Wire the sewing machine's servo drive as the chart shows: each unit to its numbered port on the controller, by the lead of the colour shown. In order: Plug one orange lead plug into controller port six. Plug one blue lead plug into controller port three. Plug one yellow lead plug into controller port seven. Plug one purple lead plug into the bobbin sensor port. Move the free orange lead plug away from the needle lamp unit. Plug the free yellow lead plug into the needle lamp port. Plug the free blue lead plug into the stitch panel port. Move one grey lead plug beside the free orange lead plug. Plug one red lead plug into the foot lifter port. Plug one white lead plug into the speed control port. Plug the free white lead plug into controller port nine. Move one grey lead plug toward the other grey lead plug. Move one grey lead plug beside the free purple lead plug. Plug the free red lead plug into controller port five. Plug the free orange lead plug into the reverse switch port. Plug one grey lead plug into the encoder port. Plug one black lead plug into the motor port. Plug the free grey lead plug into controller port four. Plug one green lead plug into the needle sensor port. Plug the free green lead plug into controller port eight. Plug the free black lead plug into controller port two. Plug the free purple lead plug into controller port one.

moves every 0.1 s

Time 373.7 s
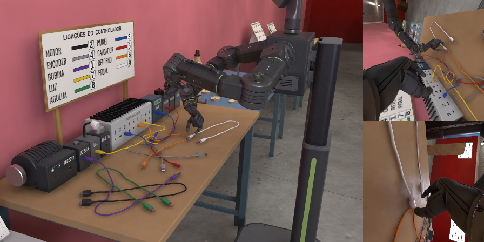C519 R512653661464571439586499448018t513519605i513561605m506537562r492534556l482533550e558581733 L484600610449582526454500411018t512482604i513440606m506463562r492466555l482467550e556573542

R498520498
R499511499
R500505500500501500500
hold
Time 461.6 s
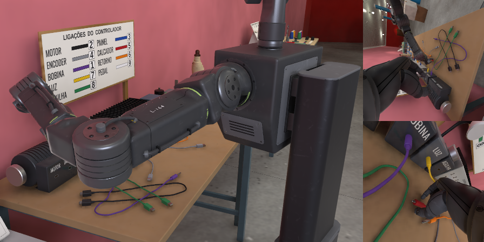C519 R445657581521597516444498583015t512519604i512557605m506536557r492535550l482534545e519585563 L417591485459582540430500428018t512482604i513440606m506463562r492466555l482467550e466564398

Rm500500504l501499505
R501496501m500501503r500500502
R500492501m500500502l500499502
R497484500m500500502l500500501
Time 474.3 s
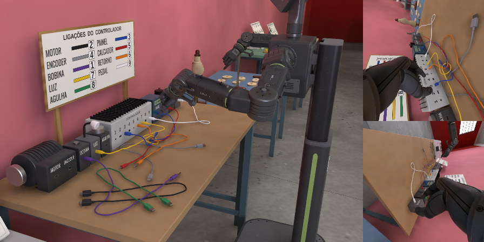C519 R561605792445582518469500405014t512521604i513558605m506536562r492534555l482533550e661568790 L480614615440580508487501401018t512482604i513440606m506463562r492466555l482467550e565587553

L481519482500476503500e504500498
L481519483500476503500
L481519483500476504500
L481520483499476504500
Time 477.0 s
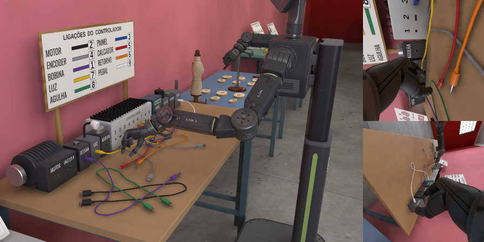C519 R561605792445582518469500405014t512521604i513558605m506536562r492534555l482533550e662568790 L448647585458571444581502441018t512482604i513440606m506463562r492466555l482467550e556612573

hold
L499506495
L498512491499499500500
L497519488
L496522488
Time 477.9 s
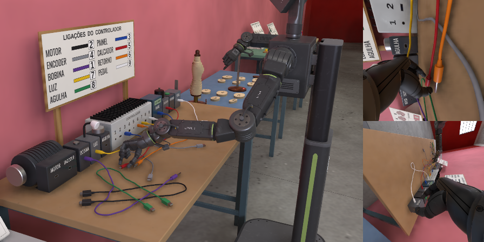C519 R561605792445582518469500405014t512521604i513558605m506536562r492534555l482533550e662568790 L446657581458571443582501442018t512482604i513440606m506463562r492466555l482467550e555614576

hold
hold
Lt501500500
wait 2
Lt501495500i500506500
hold
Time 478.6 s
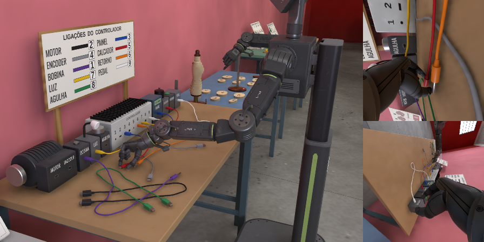C519 R561605792445582518469500405014t512521604i513558605m506536562r492534555l482533550e662568790 L446658581458570443582501442017t512481604i512440606m506463562r492466555l482467550e554615576

Li500506500
Lt501495500i501507500
Li501507500
Lt501496500i501508499
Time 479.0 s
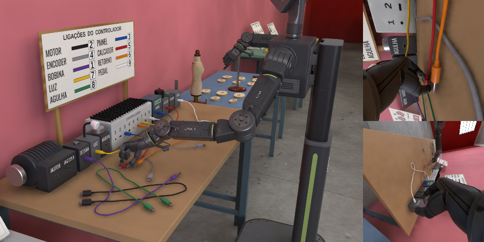C519 R561605792445582518469500405014t512521604i513558605m506536562r492534555l482533550e662568790 L446658581458570443582501442009t512476604i513446606m506463562r492466555l482467550e554615576

Lt500496500i501509499
Lt500496500i501508499
Lt500495500i501508499
Lt501496499i501507498
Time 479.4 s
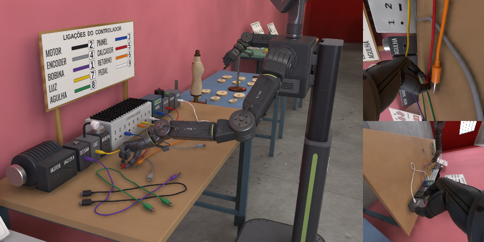C519 R561605792445582518469500405014t512521604i513558605m506536562r492534555l482533550e662568790 L446658581458570443582502442004t512473605i513451607m506463562r492466555l482467550e554615576

Lt502491497i502512495m500501498r500500498l500500499
Lt502485494i503517492m500500497l500500498
Li503517493r500500497l501500498
Lt502484495m500500497l501500498
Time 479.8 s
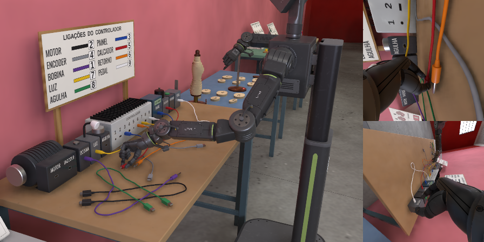C519 R561605792445582518469500405014t512521604i513558605m506536562r492534555l482533550e662568790 L446658581458570443582502442002t512472604i513452606m506463560r492466553l482467548e555615576

Lt502485495m500500497r500500498l501500498
Lr500500498
hold
Li503517493m500500497r500500498l500500498
hold
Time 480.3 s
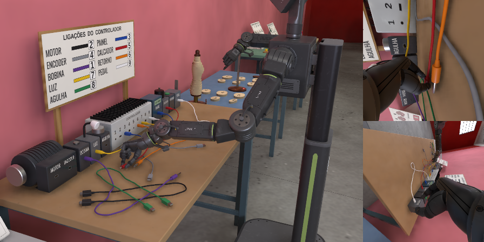C519 R561605792445582518469500405014t512521604i513558605m506536562r492534555l482533550e662568790 L446658581458570443582502442002t512472604i513452606m506463557r492466551l483467546e555615576

L500500499
L500497499m500500498r500499498l500499498
L500491499
L501482499t502487496i503515495m500499498
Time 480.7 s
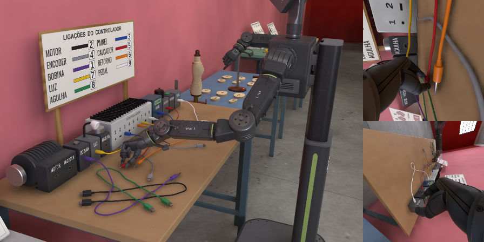C519 R561605792445582518469500405014t512521604i513558605m506536562r492534555l482533550e662568790 L446656581458570443582501442002t512472604i514452606m506463553r492466548l482466543e554614576

L501471499t501492498i502510497r500499499l500499499
L501461499t501493498i501509497m499500500l500499500
L501458499m500500501
L501462499m500501502r499499501l500500501
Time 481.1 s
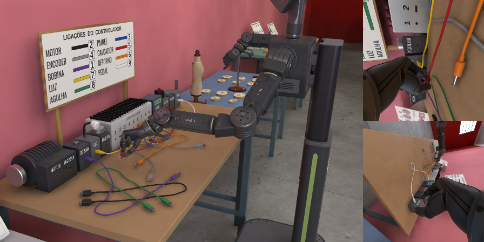C519 R561605792445582518469500405014t512521604i513558605m506536562r492534555l482533550e662568790 L446646581458570443582501442003t512473604i514452606m505462553r492465548l482465543e554610572

L501473499t502491498
L501485499t502492498i501508497
Lt501492498
hold
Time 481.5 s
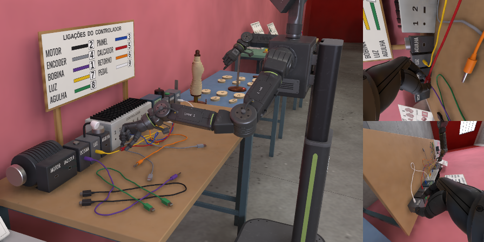C519 R561605792445582518469500405014t512521604i513558605m506536562r492534555l482533550e662568790 L446639580458570443582501442003t513473605i514452606m506463554r491464549l482465544e554607570

hold
hold
hold
hold
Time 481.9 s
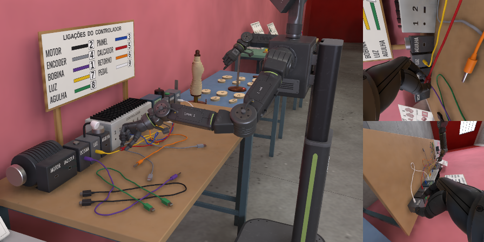C519 R561605792445582518469500405014t512521604i513558605m506536562r492534555l482533550e662568790 L446639580458570443582501442003t513473605i514452606m506463554r491464549l482465544e554607570

hold
hold
hold
hold
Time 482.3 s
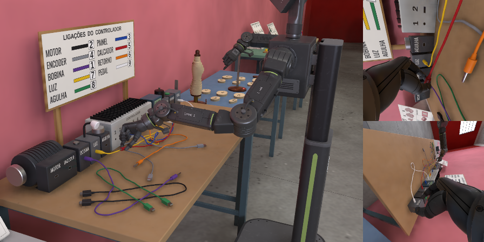C519 R561605792445582518469500405014t512521604i513558605m506536562r492534555l482533550e662568790 L446639580458570443582501442003t513473605i514452606m506463554r491464549l482465544e554607570

hold
hold
hold
hold
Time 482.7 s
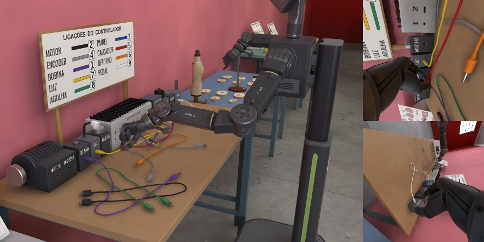C519 R561605792445582518469500405014t512521604i513558605m506536562r492534555l482533550e662568790 L446639580458570443582501442003t513473605i514452606m506463554r491464549l482465544e554607570

L504499507500503500500
L508499515500508500500t500489497i502511497
L513498527500514500500t500488496m500499499r500500499
L518498536501519500500i501512496l500500499
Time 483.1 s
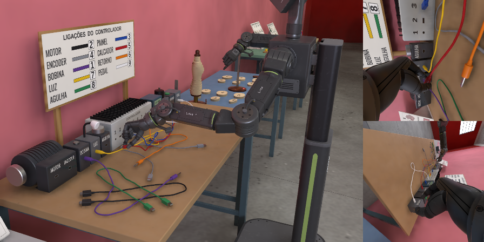C519 R561605792445582518469500405014t512521604i513558605m506536562r492534555l482533550e662568790 L448639586453570447576501435002t512472604i515452606m505462554r491464548l482465544e555607568

L521498543501522500500t501487495i501514494
L522499546501523500500t503485495i502517493m500500499r500500499
L522499547500524500500t504482493i504518492
L522499547501524500500t504479492i503519491
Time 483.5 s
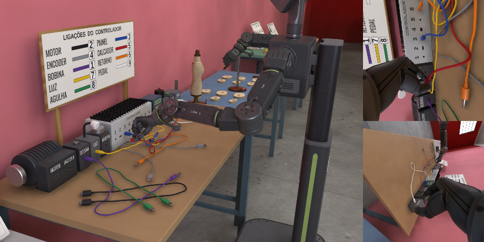C519 R561605792445582518469500405014t512521604i513558605m506536562r492534555l482533550e662568790 L455639602441570461556501417002t511473604i513453606m506462553r491464547l481465543e558603564

L522498547501525500500t504477491i504521490
L522498547501525500500t505476491i504522490
L522498547501525500500
L521498546501524500500
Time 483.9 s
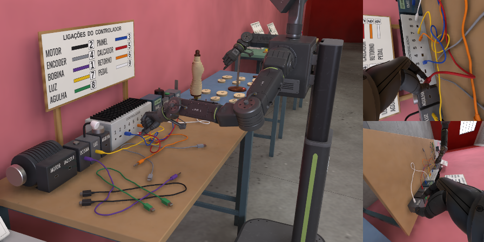C519 R561605792445582518469500405014t512521604i513558605m506536562r492534555l482533550e661568790 L461638618432570479531502405001t510471604i514453606m506462553r491464547l481465543e557598562

L521498546501524500500
L521498546500524500500
L521498546500525500500t507478491i503523489
L521498546501525500500e488502510
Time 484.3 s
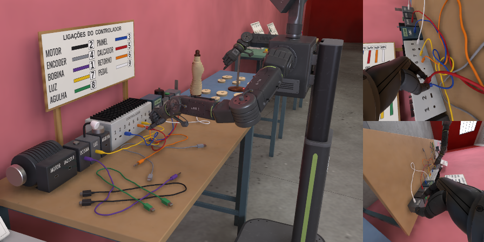C519 R561605792445582518469500405014t512521604i513558605m506536562r492534555l482533550e662568790 L467638632429570495509501400001t510471604i514453606m506462553r491464547l481465543e553596563

L521498547501525500500
L521498547501525499500
L520497547501525499500
L517498544501524500500
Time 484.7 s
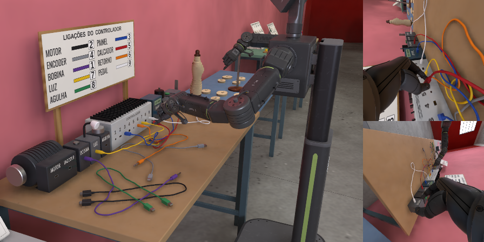C519 R561605792445582518469500405014t512521604i513558605m506536562r492534555l482533550e662568790 L474638650431571517477501403001t511471604i515453606m506462553r491464547l481465543e549598567

L506503534500520500500t508478491
L492509521500514500500
L475515506500509500500
L464519495501504500500
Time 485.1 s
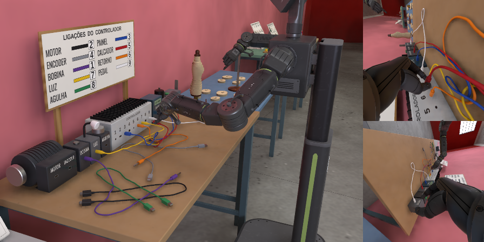C519 R561605792445582518469500405014t512521604i513558605m506536562r492534555l482533550e662568790 L470641657435571528462501408002t515472604i514453606m506462553r491464547l481465543e545604575

L465517491
L473514491
L483508493
L491504495t502478491
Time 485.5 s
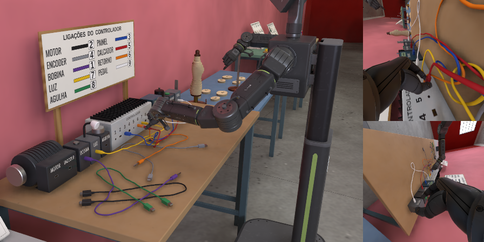C519 R561605792445582518469500405014t512521604i513558605m506536562r492534555l482533550e662568790 L461646655435570529461502408002t516472604i514453606m506462553r491464547l481465543e541607582

L496502497t500484494i502517493r500499499
Lt500490497i501511496
hold
Lt500489497
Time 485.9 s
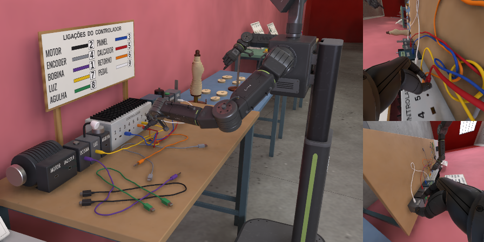C519 R561605792445582518469500405014t512521604i513558605m506536562r492534555l482533550e662568790 L461646654435570529461502408003t515473605i514452606m506462553r491464547l481465543e541608583

hold
hold
hold
hold
hold
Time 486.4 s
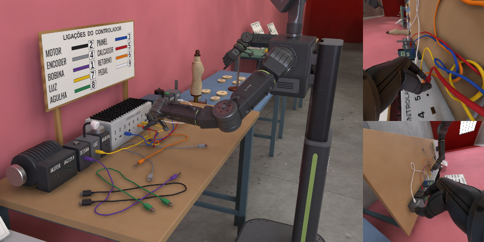C519 R561605792445582518469500405014t512521604i513558605m506536562r492534555l482533550e662568790 L461646654435570529462502408003t514473605i514452606m506462553r491464547l481465543e541608583

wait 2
L493501501499502498500
L485502502498504496500
L480503504498505495500
L480503504498505495500
